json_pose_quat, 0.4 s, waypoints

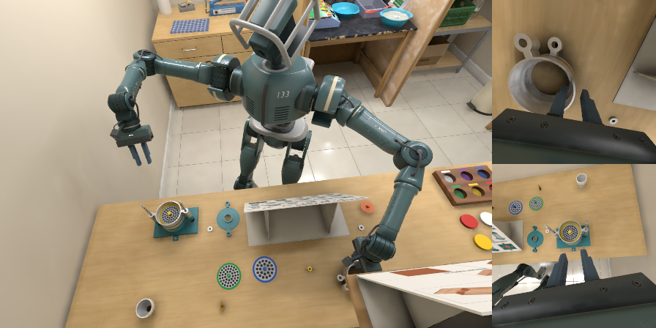R 492 -327 319, 40 29 -87, 60 -80 1, 26. L 452 487 50, -2 0 -100, -87 -49 2, 26. Base. Camera 767 234 983, -49 -27 -83, -40 91 -6
{"right": {"position": [0.492, -0.327, 0.319], "rotation": [0.076, -0.917, -0.304, -0.245], "gripper": 0.026}, "left": {"position": [0.452, 0.487, 0.050], "rotation": [0.005, 0.862, -0.506, -0.008], "gripper": 0.026}, "base": [0.000, 0.000, 0.000]}

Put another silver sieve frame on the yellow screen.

{"left": {"gripper": 0.002}}
